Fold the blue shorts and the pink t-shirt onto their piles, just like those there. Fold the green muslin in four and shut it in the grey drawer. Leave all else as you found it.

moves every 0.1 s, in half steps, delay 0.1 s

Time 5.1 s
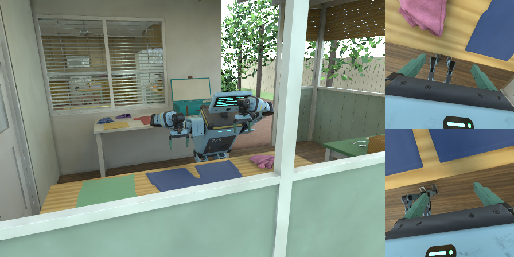C515 R471654678500600499406500465110e425618737 L587633700500600500406500466110e644600747

hold
R500496500 L500496500
R500486500e500484503 L498486501e500508490
R498474501e499468506 L498474501e499508486
R498464501e501456507 L501464502e495496488
R501456502e504450507 L501454502499500498500e492488491
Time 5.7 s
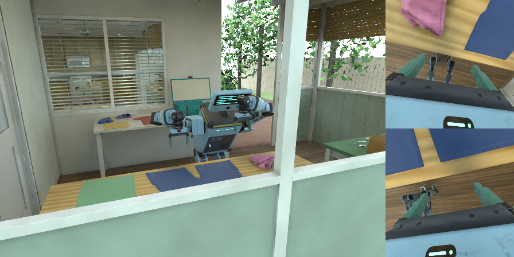C515 R471648679500600499406500465110e425612738 L587628700500600500406500466110e643601745

R501452502499500498500e504448507 L500452500e489482493
R500456500e502452506 L500458500e491478495
R499458498e503452503 L500458500e492476496
R500460500e503452503 L500460500e493474498
R500458500e504450505 L500460500e493470501
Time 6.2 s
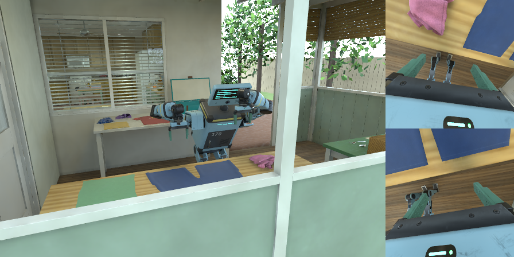C515 R471636679501600499406500465110e426598740 L587615700500600500406500466110e641594744

R500462500e503454503 L500462500e494468502
R500458500e503454503 L500458500e494462505
R500460500e503454503 L500460500e495460507
R500462500e503456503 L500462500e497462505
R500460500e503456503 L500460500e494460505
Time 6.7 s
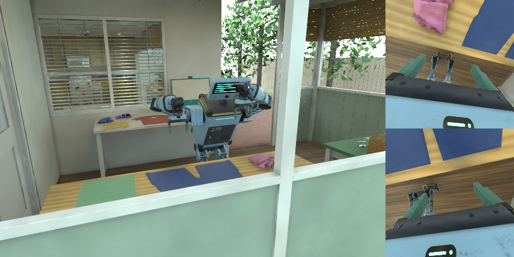C515 R471624679501600499406500465110e427585741 L587604700500600500406500466110e639584745

R500460500e503456503 L500460500e494462505
R500462500e503456503 L500462500e497462505
R500462500e503454503 L500462500e497460505
R500462500e503454503 L499464498e497462505
R500470500e501456502 L500470497e498466504
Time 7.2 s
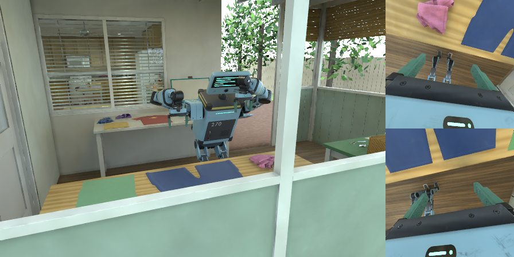C515 R471613679501600499406500465110e428572742 L587593700500600500406500466110e638573747

R502482499501500502500e502464499 L502482499e501474504
Re502482496 L502494499501500502500
L500502497
R499500498
hold
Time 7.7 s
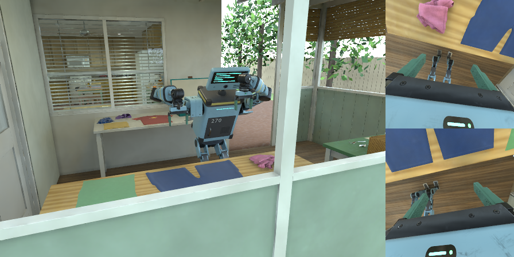C515 R471612678500600499406500465110e428568741 L587591700500600500406500466110e638570747

hold
hold
B501499499
B504495496
B508491493
L497500497 B512487490
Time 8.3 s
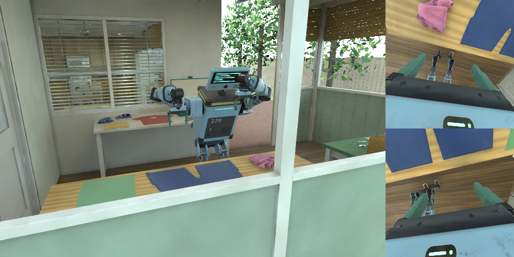C515 R470611678500600499406500466110e426567740 L585591699500600500406500467110e636570744

B515484486
B518481483
B521477481
B523474479
B526471476
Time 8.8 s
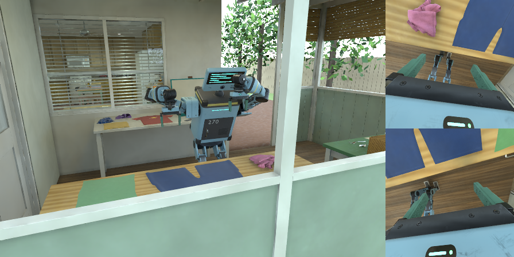C515 R455611670500600499404500472110e414568735 L572591684500600500404500472110e624570725

B528469474
B530467473
B531465471
B532463469
B534461468
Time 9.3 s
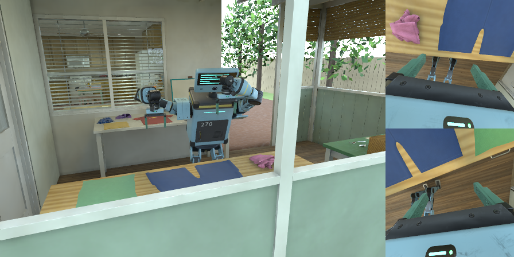C515 R428611659500600499402500482110e394568728 L546591661500600500402500483110e601570695

B534461469
B534461469
B534461468
B533463468
B533463469
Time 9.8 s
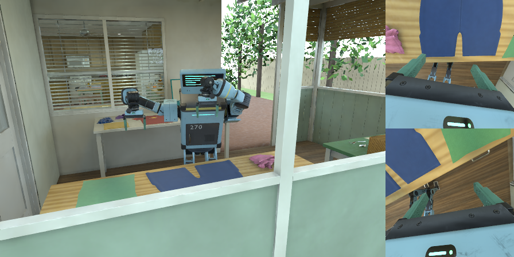C515 R396611650500600499400500494110e370568723 L513591637500600500400500495110e572570665

B532464470
B530466472
B528468474
B527470476
B524474478
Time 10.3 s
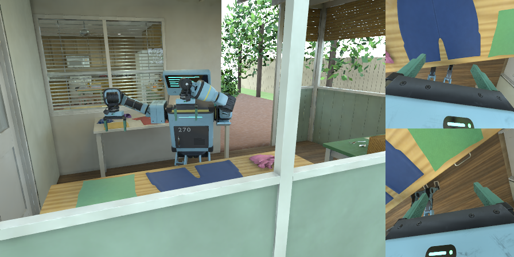C515 R366611646500600499400500505110e349568721 L481591620500600500400500506110e544570642

B521477480
B518480483
B516483486
B512487489
B509490492
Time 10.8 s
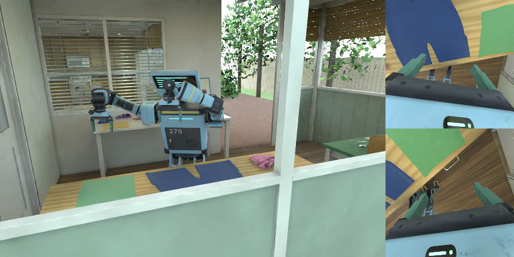C515 R348611645500600499401500512110e338568721 L461591611500600500401500513110e527570630

B505494495
hold
hold
hold
hold
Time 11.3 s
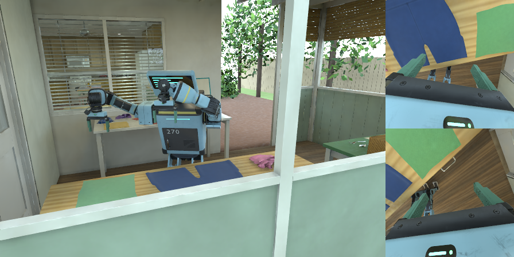C515 R345611645500600499401500513110e336567721 L457591610500600500401500514110e525570628

hold
hold
hold
hold
hold
R498504501
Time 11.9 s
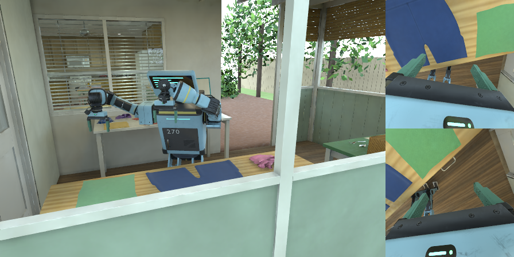C515 R345611645500600499401500513110e336567721 L457591610500600500401500514110e524570628

R497508505500502497500
R495512509499506496500
R493518511499508496500e493518514
R495522512501508494500e493520514
R496528514499508493500e490530516
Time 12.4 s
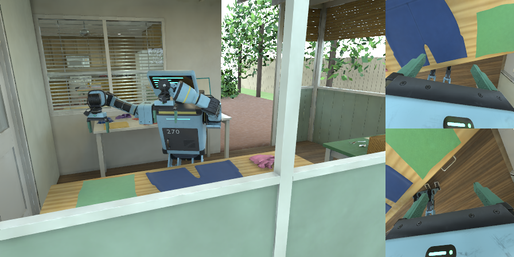C515 R344615647503600499402503518110e334572724 L457591610500600500401500514110e524570628

R497534513498508491500e487538516
R502540512500508490500e486544514
R506546511500508487500e487546513
R515550509501508486500e488552510
R524552504501506486500e487562500
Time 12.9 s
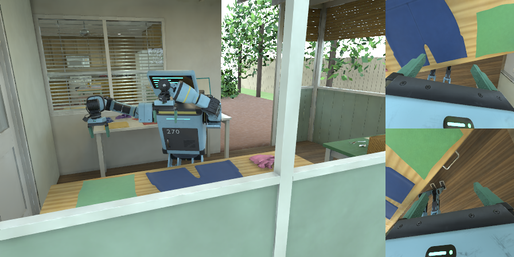C515 R344626650513599497404513525110e330585728 L457591610500600500401500514110e524570628

R532554497501504486500e488568495
R542554491501502486500e491562489
R554552487501498486500e495564481
R564550484501494486500e494568471
R572544477500492487500e500562459
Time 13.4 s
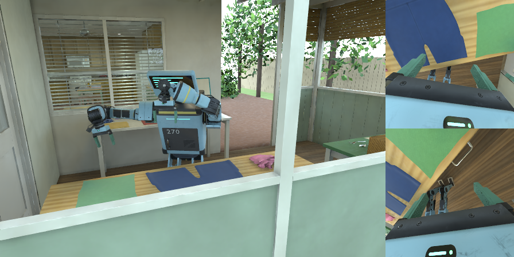C515 R356641649526596499407526527110e328603723 L457591610500600500401500514110e525570628

R585538471498490488500e504560448
R594534472500486490500e506554444
R595524474499484493500e511542434
R596518475499482496500e514534429
R599512479499480498500e518524424
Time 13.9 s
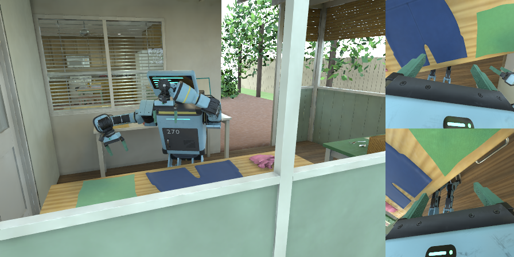C515 R380650641534594503407534515110e331616706 L457591610500600500401500514110e524570628

R597508483498478501500e519514425
R594502488495478504500e525504423
R587500493495478507500e528494423
R580498497495478509500e529488425
R572496500495478512500e530480429
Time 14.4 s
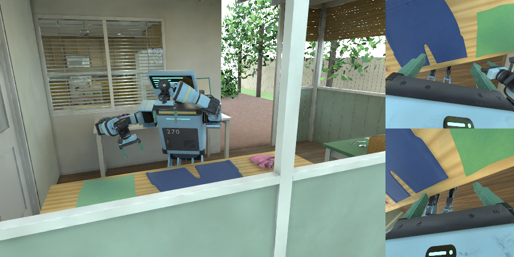C515 R406651638529595507405530495110e338617685 L457591610500600500401500514110e524570628

R563498505495480512500e532474435
R555498507493482514500e533470442
R548498508494482515500e531468446
R538498508494484515500e529466453
R529500507493486514500e528468462
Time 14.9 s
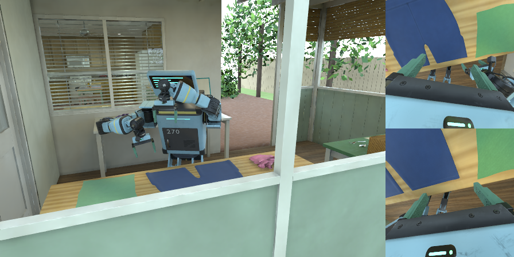C515 R422651639515599506404516476110e346609669 L457591610500600500401500514110e524570628

R524500507493488514500e523468468
R518500506495492512500e524470473
R512500505496492511500e521476478
R508500504496494508500e516480485
R505502503497496505500e508486491
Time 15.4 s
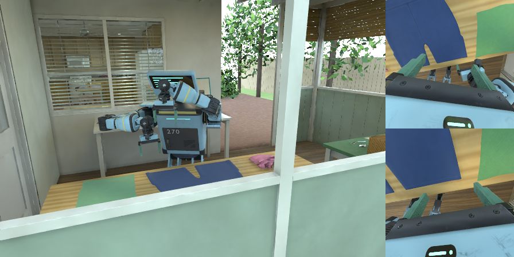C515 R427651641502600501406503466110e352601662 L457591610500600500401500514110e524570628

R504500502498496504500
hold
hold
hold
R500500500500500500496 L505514491497498500495e513496500
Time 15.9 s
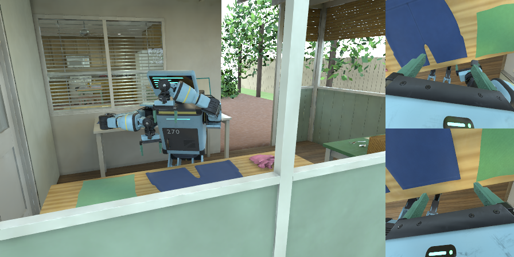C515 R428651641500600500407500464110e353600661 L457591610500600500401500514110e524570628

R500500500500500500492 L511530478494494499489e523492499
L517538470492492499500e531490500
R500500500500500500496 L519544466492490499495e533488502
L519550464492488499500e531488503
R500500500500500500496 L523556458489486499494e534498501
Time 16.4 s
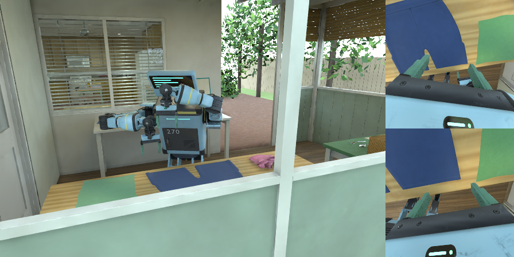C515 R428651641500600500407500464098e353600661 L461600603501600494400501507094e532567628

R500500500 L527560454486486499500e531514493
R500500500500500500496 L528564452486486499495e527526488
R500500500 L528566449486484499500e524528488
R500500500500500500496 L528570446486484499494e522528489
R500504500 L529572447486484499500
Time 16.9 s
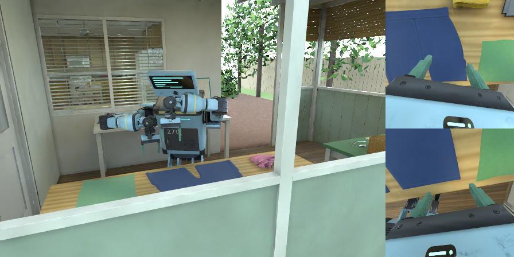C515 R427651641500600500407500464086e353600661 L468618590504598482400503492077e539573626

R500506500500500500497 L531572446486484499495
R500510500 L530574445486484499500
R500514500500500500496 L529574447486486499494
R499518498 L528570449486486499500e506530492
R499522498500500500496e500506500 L528570452486486499495e503528495
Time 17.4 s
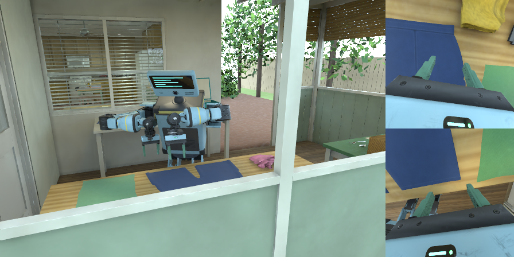C515 R427654641500600500407500464079e353602661 L477638575509595470403502477066e542583623

R499526498e498512501 L524566454489488499500
R499528498500500500497e498516501 L523564455490490500494
R499532498 L520560461492492499500
R499532498499500498496 L518556465492492499495
R497532500 L514550470494494499500
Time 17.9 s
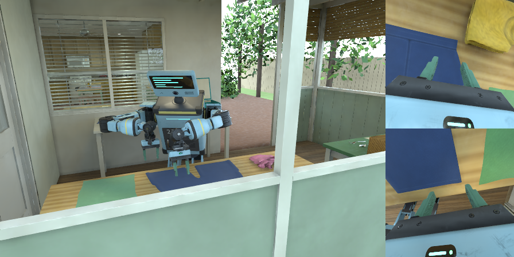C515 R427661640500600500407500464068e353606661 L483656563514592462406501467050e542592621

R497534500500500500496 L513546474497498500500
R499534498 L511540478
R499534498500500500497 L509538482
R499532498 L506538485
R499532498500500500496 L506538485e489518499
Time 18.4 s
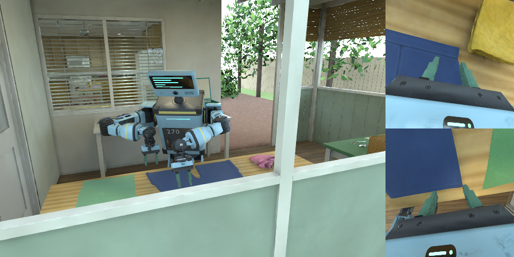C515 R426671640500600500407500464061e353611662 L486668556515591461406500465050e540600621

R499530498 L506534485
R499528498500500500497 L504530486
R500524500 L504530489
R500520500500500500496 L504526489
R499518498 L504520492
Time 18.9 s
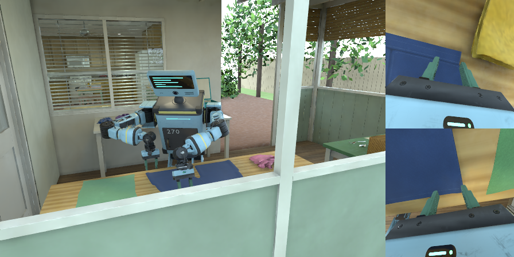C515 R426678640500600500407500464050e353615662 L487677553515591461406500465050e537605621

R499514498 L501514494
L500508497
hold
hold
R500506500 L502506499
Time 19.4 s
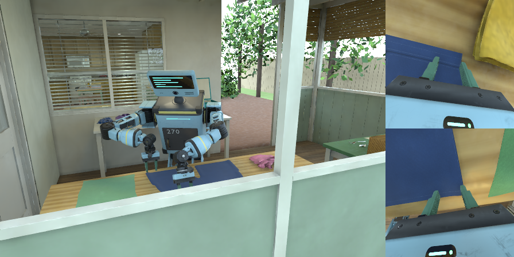C515 R426681640500600500407500464050e353616662 L488680552515591461406500465050e537607621

R500512500 L502512499
R500516500 L500516500
R500518500 L500518500
R500518500e500504500 L500522500
R500518500e502504499 L500520500
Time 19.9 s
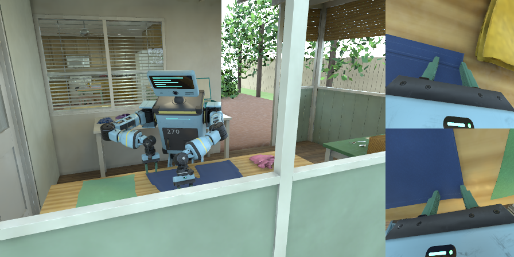C515 R426685640500600500407500464050e354618662 L488684552515591461406500465050e536610621

R500516500e500504500 L500516500
R501512502 L500512500
R500506500 L500506500
hold
hold
